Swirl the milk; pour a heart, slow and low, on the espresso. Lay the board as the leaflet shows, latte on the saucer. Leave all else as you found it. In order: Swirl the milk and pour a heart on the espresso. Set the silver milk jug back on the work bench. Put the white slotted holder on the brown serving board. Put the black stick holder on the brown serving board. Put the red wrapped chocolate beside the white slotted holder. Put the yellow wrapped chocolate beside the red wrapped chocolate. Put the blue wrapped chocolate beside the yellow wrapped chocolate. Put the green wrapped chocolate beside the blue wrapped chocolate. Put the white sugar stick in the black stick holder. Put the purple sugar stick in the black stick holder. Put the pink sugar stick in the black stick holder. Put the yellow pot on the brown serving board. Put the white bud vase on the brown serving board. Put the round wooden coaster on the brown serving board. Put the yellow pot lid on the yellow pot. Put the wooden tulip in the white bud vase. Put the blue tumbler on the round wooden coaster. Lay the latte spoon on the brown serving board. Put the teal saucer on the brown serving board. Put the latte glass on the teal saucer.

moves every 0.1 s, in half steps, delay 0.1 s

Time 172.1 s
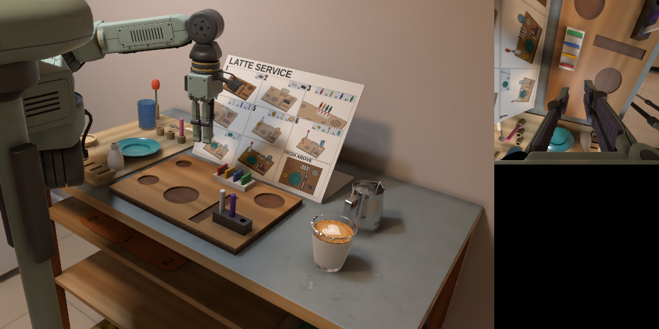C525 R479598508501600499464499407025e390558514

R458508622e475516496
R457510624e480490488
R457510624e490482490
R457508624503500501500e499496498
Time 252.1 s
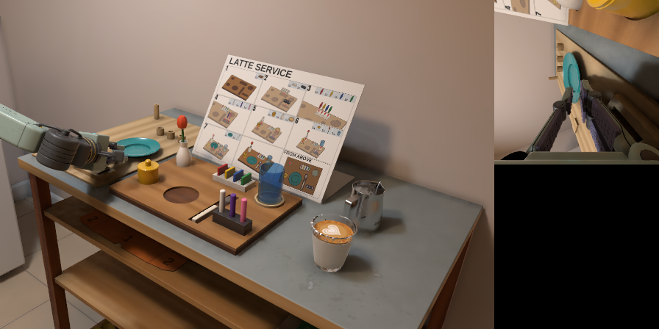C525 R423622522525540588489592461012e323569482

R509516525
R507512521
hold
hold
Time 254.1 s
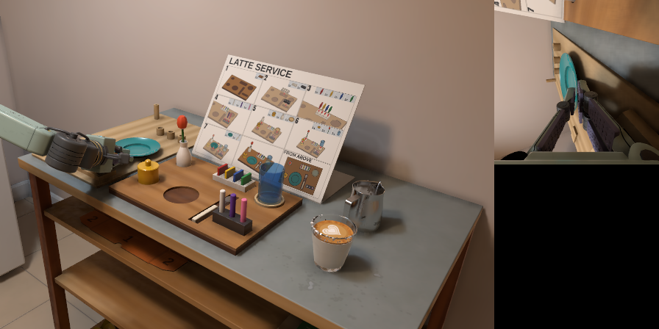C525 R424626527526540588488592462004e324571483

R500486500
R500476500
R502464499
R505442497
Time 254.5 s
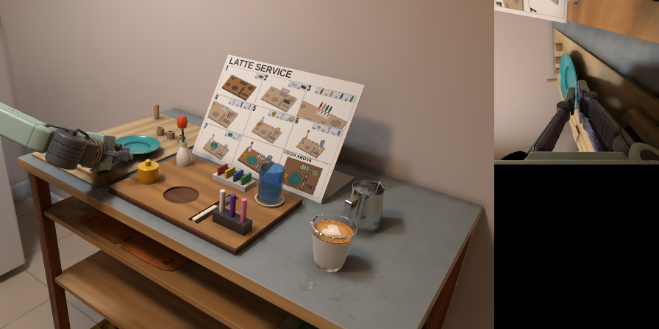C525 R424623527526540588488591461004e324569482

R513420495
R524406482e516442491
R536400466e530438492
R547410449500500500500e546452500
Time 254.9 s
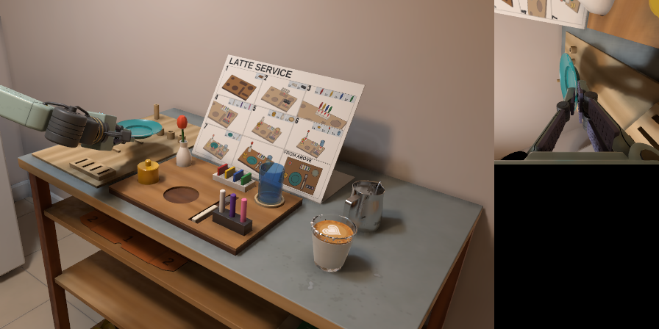C525 R427608526525541588488591461004e324560481

R554426436e556492515
R560442423500500500500e573500521
R564460414
R564476409500500500500
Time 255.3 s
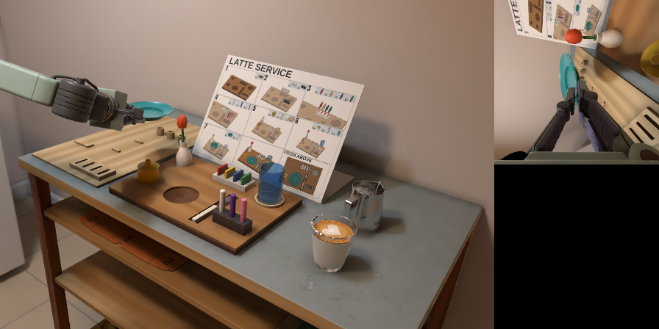C525 R438592512525542587488591460004e336555483

R565490407
R563506403497500499500
R559522405e615488493
R555540405e617496488
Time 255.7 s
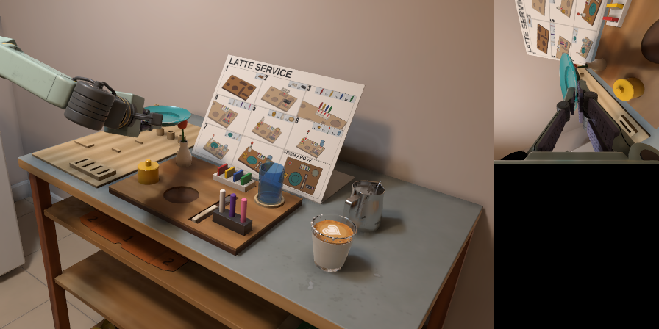C525 R451590493525542587488591459004e357551484

R549554411498500501500
R540570423
R531584432e594530484
R519590448e575512479
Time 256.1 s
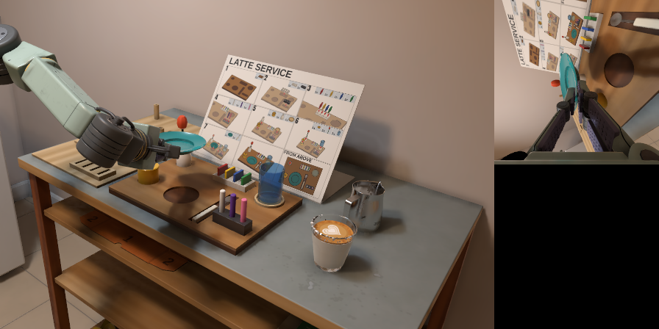C525 R461600475524544587488590458004e381554481

R509582467e555502479
R502562483e533508489
R498540492
R498518497
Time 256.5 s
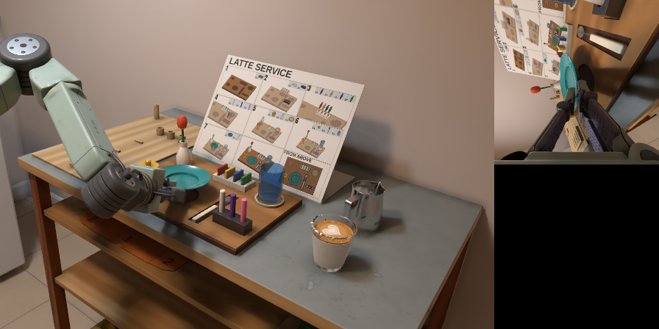C525 R464617467525543587488590458004e394556477

hold
R500500500
R500500500500500500500
hold
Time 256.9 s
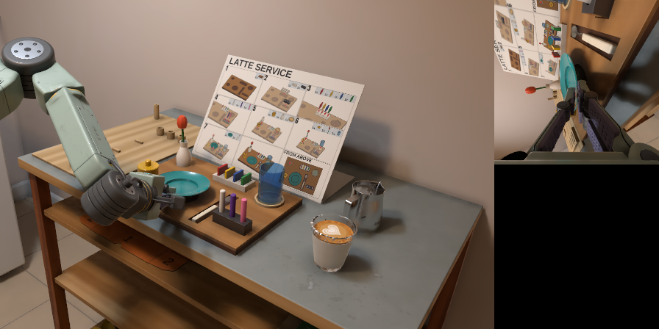C525 R464620467525544586488590458004e395558478

R500502500
R501506502
R501512502
R500514500
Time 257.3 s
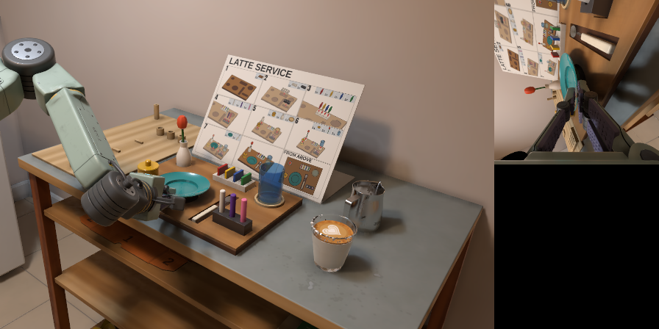C525 R464620467525544586488590457004e395558478

R500514500e504500500
R500512500e508490493
hold
R500502500499500498500
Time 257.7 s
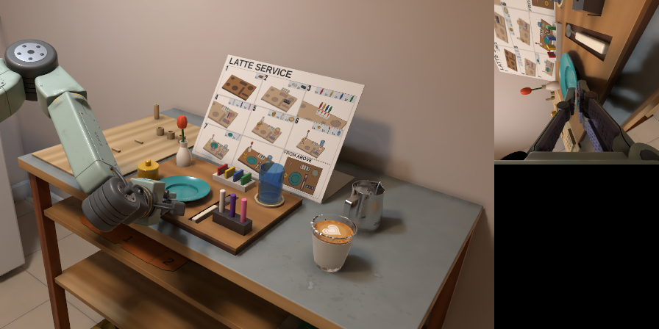C525 R464623467525544586488590458004e396558477

R500500500
R500500500500500500500
hold
hold
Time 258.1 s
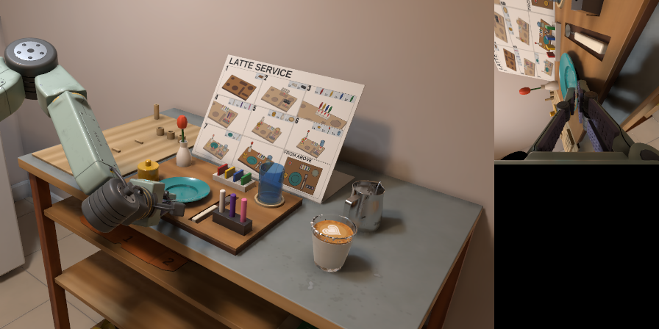C525 R464624467525544586488590457004e396558477

R500498500500500500510
R500496500500500500506
R499496498
R500496496
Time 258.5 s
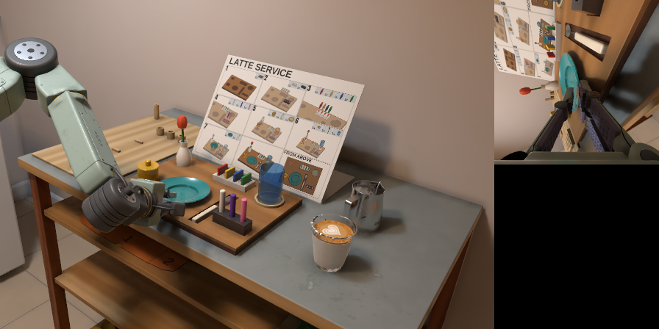C525 R464623467525545586488590457012e396558477

R498498492
R498498488
R495496482
R494490476
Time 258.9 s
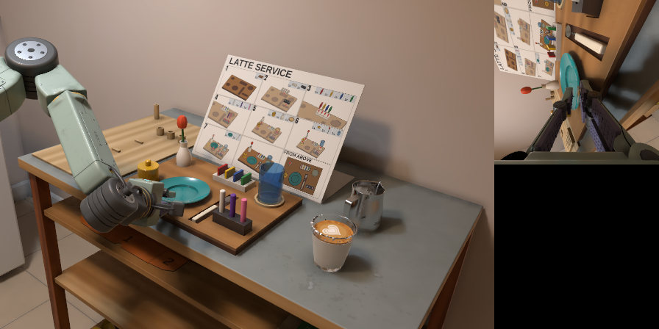C525 R463623465525544586488590457012e397558477

R492482473
R492474473e509472483
R495472482e504460482
R500466491498500501500e494458485
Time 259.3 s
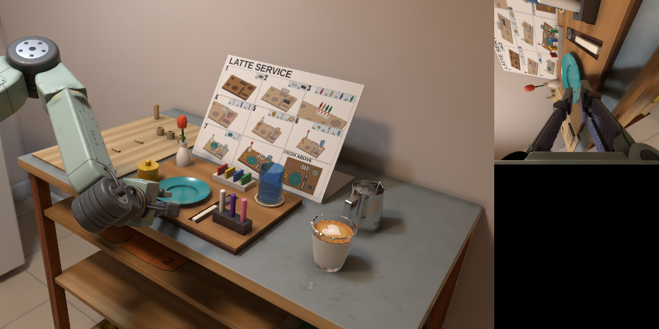C525 R462619460525545586488590457012e399555475

R511450491490500503500e483458489
R529432482481500506540e478464494
R558426461460498511540e494482494
R584438444443498516540e521508493
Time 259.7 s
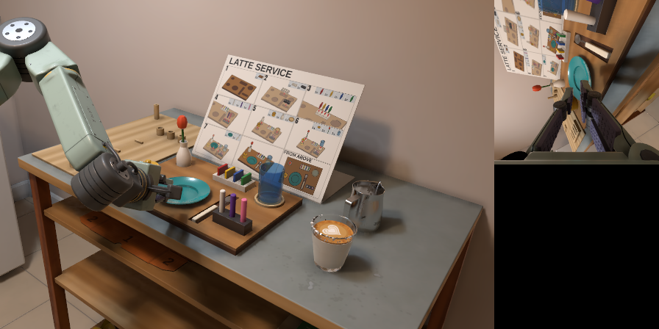C525 R464609457524551583486586451013e396547472

R602454432431500520540e548528487
R606472427425502521540
R609486424422500520540
R609496424427500520540
